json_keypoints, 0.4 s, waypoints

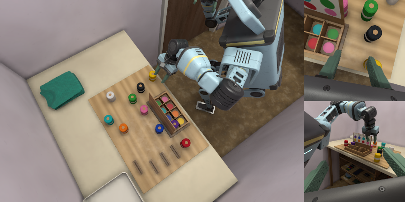R 371 -61 242, -12 99 2, 95 11 28, 110. L 454 427 164, 22 41 -89, 87 -50 -1, 52. Base. Camera 336 867 1051, 11 -31 -94, -93 -38 1
{"right": {"points": [385.6, -179.7, 239.6, 309.5, -67.5, 224.2, 433.5, -53.7, 260.8]}, "left": {"points": [426.7, 378.6, 270.7, 484.9, 409.4, 164.1, 422.4, 445.4, 164.8]}, "base": [0.0, 0.0, 0.000]}

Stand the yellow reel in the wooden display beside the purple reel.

{"right": {"points": [385.7, -180.1, 240.1, 309.5, -68.0, 224.3, 433.3, -54.0, 261.5]}, "left": {"points": [465.2, 339.7, 230.4, 526.4, 354.5, 122.1, 472.2, 402.2, 122.0]}, "base": [0.3, 0.2, 0.000]}
